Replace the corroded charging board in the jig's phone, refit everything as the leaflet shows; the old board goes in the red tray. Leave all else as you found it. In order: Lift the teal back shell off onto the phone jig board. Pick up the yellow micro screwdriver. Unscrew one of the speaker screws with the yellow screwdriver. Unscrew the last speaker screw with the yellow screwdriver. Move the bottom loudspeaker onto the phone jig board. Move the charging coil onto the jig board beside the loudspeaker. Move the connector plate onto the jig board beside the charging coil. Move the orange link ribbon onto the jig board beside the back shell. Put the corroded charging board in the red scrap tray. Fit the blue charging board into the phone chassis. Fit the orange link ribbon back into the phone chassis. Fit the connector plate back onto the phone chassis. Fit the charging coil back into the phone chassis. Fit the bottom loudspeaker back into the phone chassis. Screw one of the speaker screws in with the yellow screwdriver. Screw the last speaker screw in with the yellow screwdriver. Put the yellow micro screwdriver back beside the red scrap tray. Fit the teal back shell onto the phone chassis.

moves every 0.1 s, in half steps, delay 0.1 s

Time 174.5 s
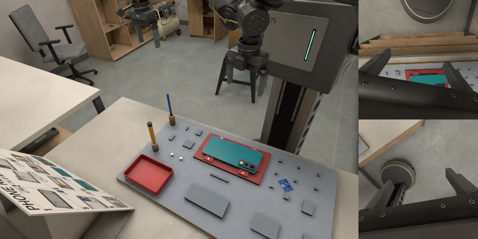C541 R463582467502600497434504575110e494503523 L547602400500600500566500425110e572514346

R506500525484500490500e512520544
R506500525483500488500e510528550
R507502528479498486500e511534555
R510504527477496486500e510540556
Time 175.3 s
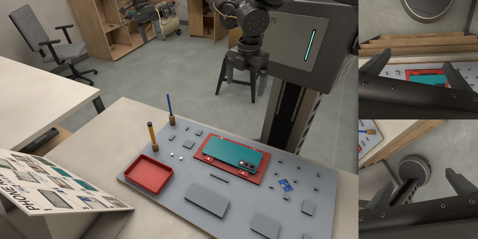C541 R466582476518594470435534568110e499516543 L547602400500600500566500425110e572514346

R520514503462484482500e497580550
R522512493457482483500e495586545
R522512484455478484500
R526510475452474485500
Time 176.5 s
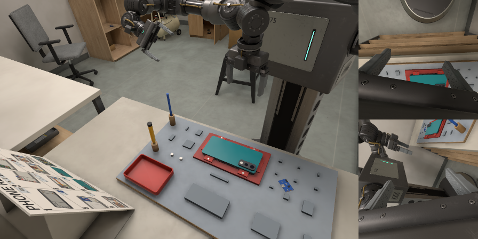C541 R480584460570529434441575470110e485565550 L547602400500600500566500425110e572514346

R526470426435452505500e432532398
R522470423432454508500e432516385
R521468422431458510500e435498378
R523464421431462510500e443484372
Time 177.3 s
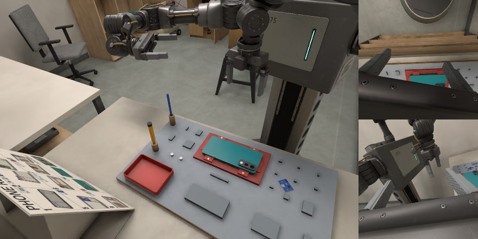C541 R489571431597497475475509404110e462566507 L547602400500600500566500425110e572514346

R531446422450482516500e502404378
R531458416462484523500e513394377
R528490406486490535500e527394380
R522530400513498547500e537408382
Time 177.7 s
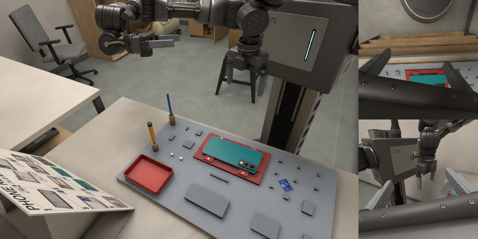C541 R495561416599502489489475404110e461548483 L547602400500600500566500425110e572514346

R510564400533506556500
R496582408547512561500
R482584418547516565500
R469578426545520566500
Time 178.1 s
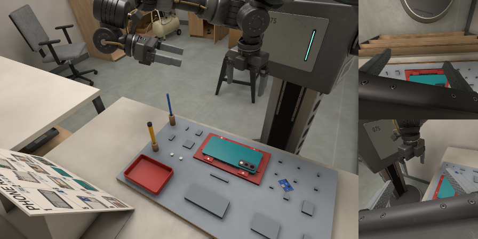C541 R497570397593536491495488401110e469532461 L547602400500600500566500425110e572514346

R460566433538522566500e558454419
R453552441533522564500e558460429
R446536449526522564500e560460438
R442522454521522560500
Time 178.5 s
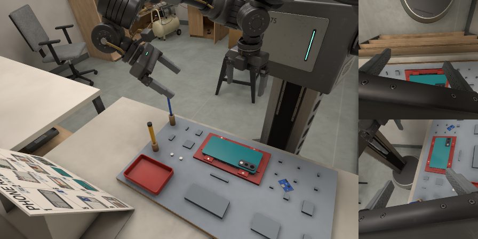C541 R490583384568573496482511402110e480523444 L547602400500600500566500425110e572514346

R443510457516522557500
R445502462513520553500
R449494465510520550500
R453488471506518544500e544480471
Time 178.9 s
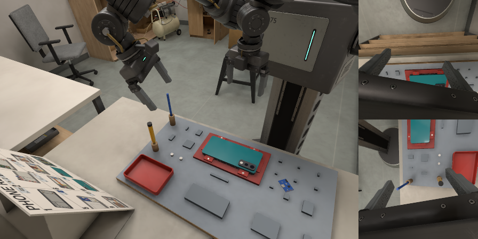C541 R479585376536593499465512407110e492517432 L547602400500600500566500425110e572514346

R460486475504514537500e538482477
R465484479501512532500
R472484482502510526500
R479486486502508520500
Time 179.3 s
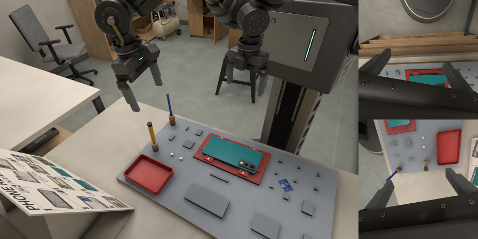C541 R471582371511599500454505411110e500514427 L547602400500600500566500425110e572514346

R486490491500504513500
R493494495499502508500
R496498499
hold
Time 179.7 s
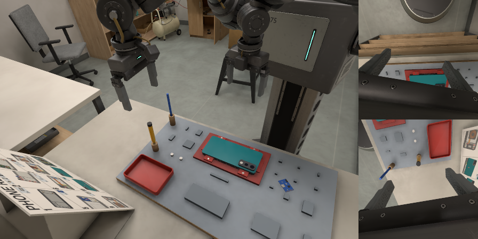C541 R468580369500600500450500413110e503513425 L547602400500600500566500425110e572514346

hold
hold
R502526501500500500460 L495508479505476504484
R502552501500500500460 L485516457509450510500
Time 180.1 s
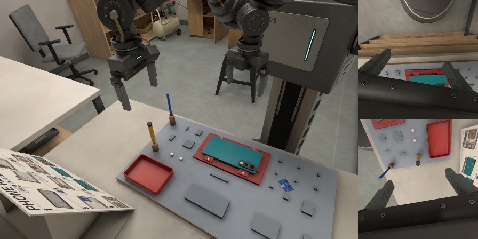C541 R468580369500600500450500413110e503513425 L547602400500600500567500425110e572514346

R500572500500500500460 L479526433514424513500
R499574497500500500460 L474528423518414515500
R500562500500500500460 L473530419523406514500
R502544501 L473530419527406514500
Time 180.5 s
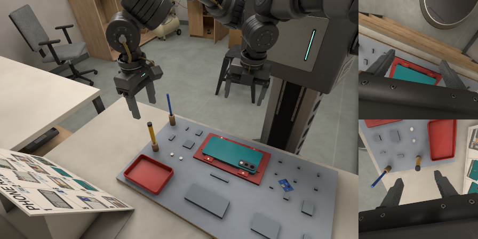C541 R468593369500600500450500413058e496518427 L543607387490599508594513467094e577521332

R502520501 L475530419530406511500
L474530417533408507500e572564415
L474530417536410506500e574564426
L473530419539412505500
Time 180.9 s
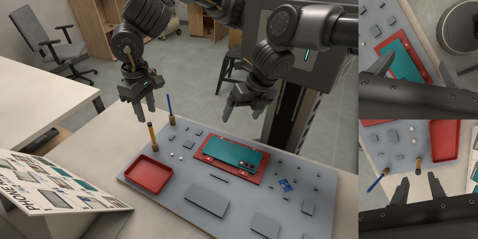C541 R468597369500600500450500413040e493521428 L537613372476595517593518531094e589534314

L475528426537418502500
L479524433534430501500
R500500500 L484518450527448501500
L487512466521462501500
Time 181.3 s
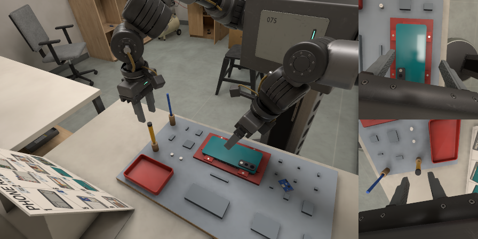C541 R468597369500600500450500413040e493521428 L533618358464590524564506576094e603546302

L493506483
L498502495504492499500
hold
L499498502
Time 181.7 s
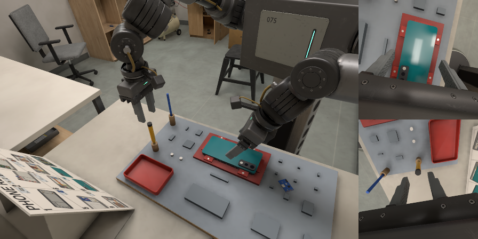C541 R468597369500600500450500413040e494521427 L532619354461588526554499584094e607551300

hold
hold
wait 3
R500520500498500499500 L508512496
R500544500 L518526489
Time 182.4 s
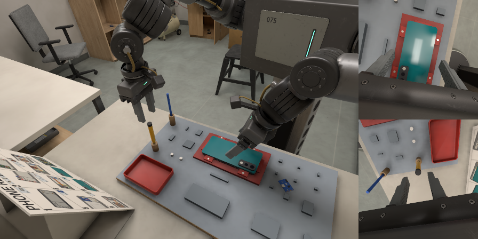C541 R468598369500600500450500413040e494521427 L532619354461588526554500584094e607551300

R499568502499500497500 L524536485
R499578502e473538505 L522536486499500502500
R502580501e476538502 L516532491
R502574501 L510526495
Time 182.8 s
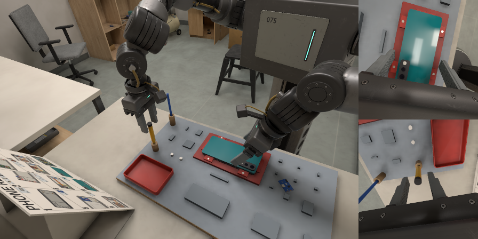C541 R468610369501600499450500413040e489526428 L535626352460588526554500584094e611555298

R500560500 L503520497
R500548500 L501518498
R501534498 L500512500
R503526499
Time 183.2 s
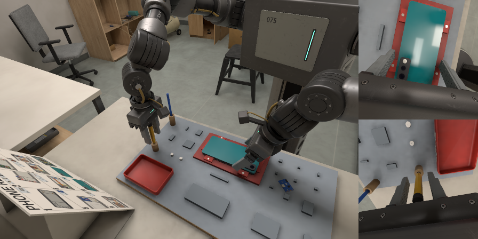C541 R468622369501600499450500413040e486533428 L536630351460588525554500584094e612559297

R500514500
hold
L500500500
R500500500500500500460 L500500500498500499476
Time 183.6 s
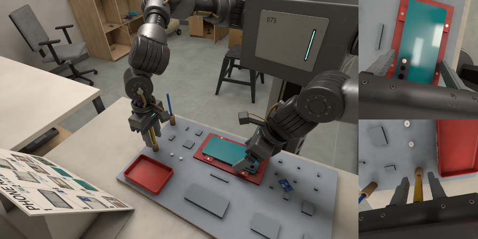C541 R468624369501600499450500413040e485536427 L536630351460588525554500584094e612559297

hold
hold
hold
hold
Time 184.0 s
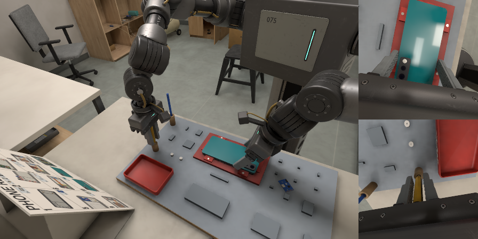C541 R468624369501600499450500413015e485536427 L536630351460588525554501584081e612559297

hold
R501496503
R501480503 L500494500
R501460503 L500490500
R501446503 L499484502
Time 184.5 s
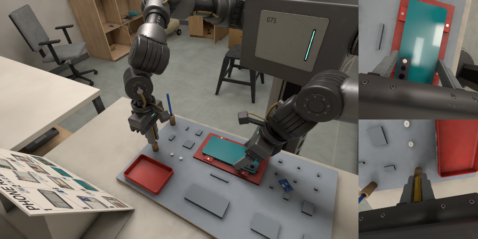C541 R468624368501600499450499413014e485535428 L536630351460588525554501584081e612559297

R502442501 L500478500502500501500
R502450501502500501500 L496470492
R499462497 L486460478e506470502
R501480498502500501500 L467468448e501474504
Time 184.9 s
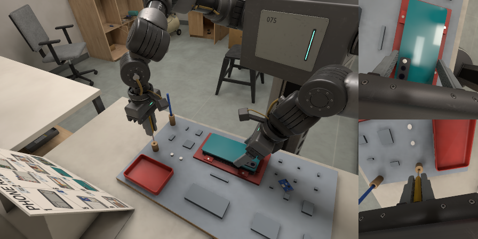C541 R468613369501600499450500413013e488529428 L536626351460588525554500584081e612557297

L449488421e494488504
R500498500 L437500402
L434502397
L440506405
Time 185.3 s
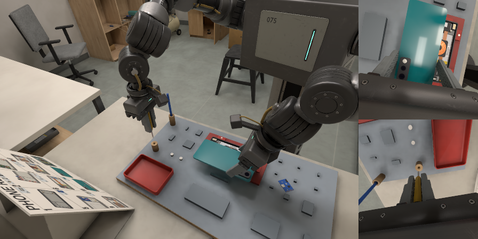C541 R468611369500600500450500413013e489528427 L527622338461588526555500584081e612553298

L449508416
L457516434
L467524448
L477530462
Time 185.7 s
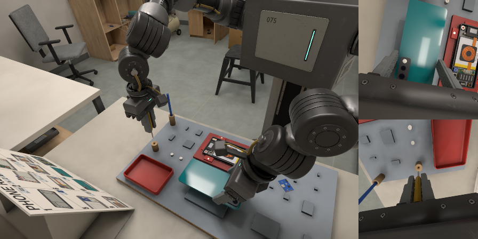C541 R468611368500600500450500413013e489528427 L517624321461588526555500584081e606554300

L484524473
L492516487
hold
L500500500
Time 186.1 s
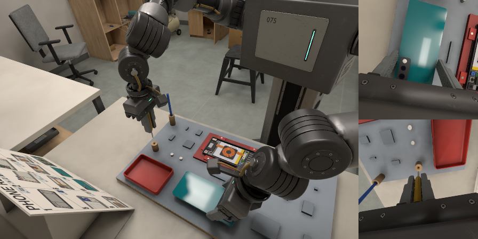C541 R468611368500600500450500413013e489528427 L513629316460588526554500584081e602557301

hold
hold
L500506500
L500512500
